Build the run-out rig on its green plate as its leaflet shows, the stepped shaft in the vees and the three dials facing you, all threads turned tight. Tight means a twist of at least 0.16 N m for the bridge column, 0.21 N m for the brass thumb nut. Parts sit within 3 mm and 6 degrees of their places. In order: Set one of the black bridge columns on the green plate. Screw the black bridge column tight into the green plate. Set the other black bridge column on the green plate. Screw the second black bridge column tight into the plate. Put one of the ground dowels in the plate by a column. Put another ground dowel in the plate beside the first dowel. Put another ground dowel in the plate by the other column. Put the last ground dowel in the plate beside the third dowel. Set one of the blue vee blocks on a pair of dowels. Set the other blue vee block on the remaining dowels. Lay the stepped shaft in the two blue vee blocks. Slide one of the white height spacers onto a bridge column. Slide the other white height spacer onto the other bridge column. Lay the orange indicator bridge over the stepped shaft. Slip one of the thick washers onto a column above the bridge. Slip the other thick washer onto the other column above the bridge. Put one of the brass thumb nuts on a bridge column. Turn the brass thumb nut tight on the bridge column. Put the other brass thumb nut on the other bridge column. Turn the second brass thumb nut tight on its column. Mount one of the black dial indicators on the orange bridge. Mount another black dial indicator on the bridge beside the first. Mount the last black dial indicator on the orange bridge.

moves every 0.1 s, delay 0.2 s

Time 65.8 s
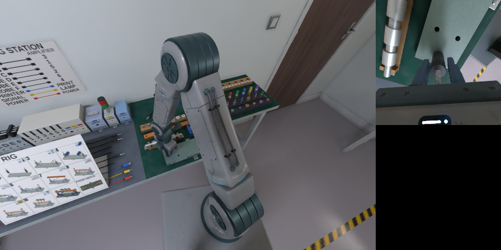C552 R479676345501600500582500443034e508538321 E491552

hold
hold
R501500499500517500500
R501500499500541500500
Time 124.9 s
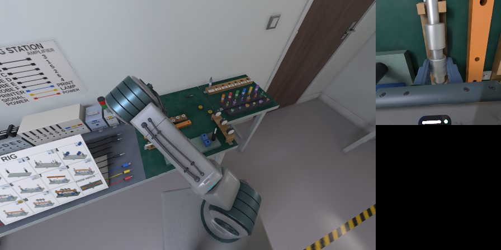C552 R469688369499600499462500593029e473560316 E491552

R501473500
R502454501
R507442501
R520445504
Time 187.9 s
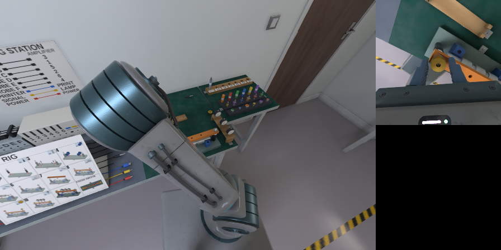C552 R478659344500600499545501590039e484535286 E491552

R500499500500440501500
R500500500500440501500
R501500500500440500500
R500499500500440500500
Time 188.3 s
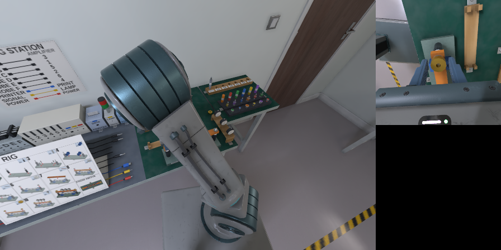C552 R478659344499600499457500591039e492531291 E491552

R500500500500440500500
R500500500500440500500e511498509
R500500500500440500500
R500500500500440500500
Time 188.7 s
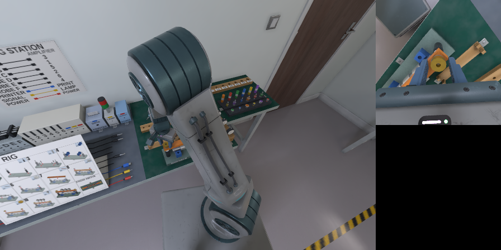C552 R478659344500600499403500524039e499529297 E491552

R501500500500440500500
R500499500500440500500
R500499500500440500500
R500500500500440500500
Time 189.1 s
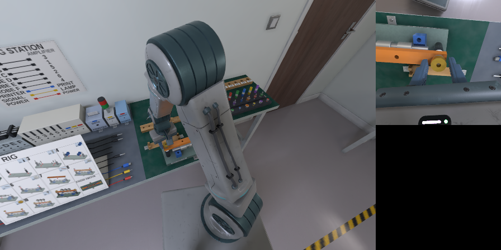C552 R478659344500600499421499439039e505528301 E491552

R500500500500440500500
R500500500500440500500
R500500500500439500500e510501508
R501500500500439500500
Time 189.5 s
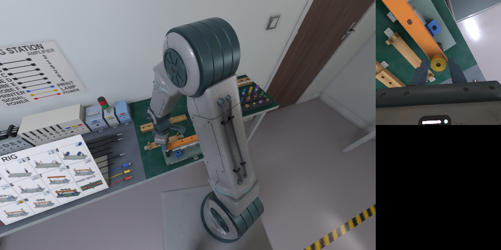C552 R478659345500600500498500400039e510528305 E491552

R500500499500440500500
R500500500500440500500
R500500500500440500500
R500500500500440500500
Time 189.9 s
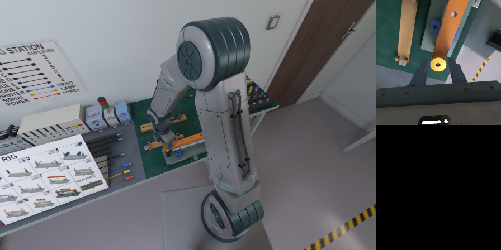C552 R479659345500600499570499428039e515528309 E491552

R501500500500453501461
R501500500500477501500
R500500500
hold
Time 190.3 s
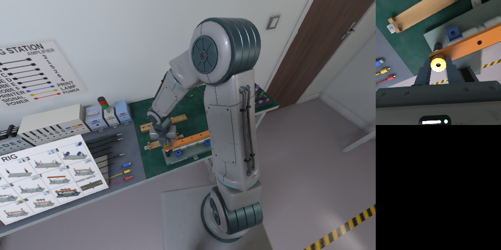C552 R479659345500600500600500507027e521529314 E491552

R500500500500514500500
R500500500500538500500
R500500500500555500500
R500500500500560500500
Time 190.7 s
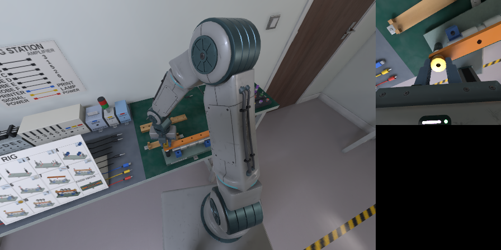C552 R479659345500600500600500493027e521529314 E491552

R500500500500560500500
R500500500500560500500e484498487
R500500500500560500500
R500500500500560500500
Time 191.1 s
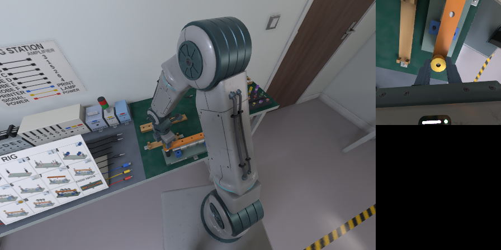C552 R479659345500600500567500425027e516528310 E491552

R500500500500560500500
R500500500500560500500
R500500500500561500500
R500500500500561500500
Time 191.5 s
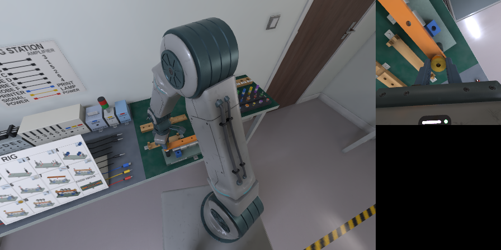C552 R479659345500600500473500404027e510528305 E491552

R500500500500560500500
R500500500500560500500
R500500500500560500500
R500500500500560500500
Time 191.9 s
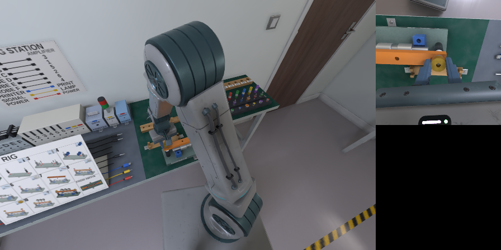C552 R478659344500600500413500452027e504528300 E491552

R500500500500560500500
R500500500500560500500e483504488
R500500500500561501500
R500500500500561500500
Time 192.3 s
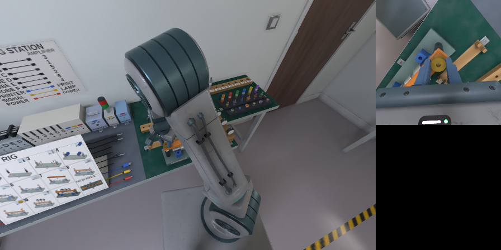C552 R478659344500600499412501548027e498529296 E491552

R500500500500560500500
R501500500500560500500
R501501500500560500500
R501501500500560500500
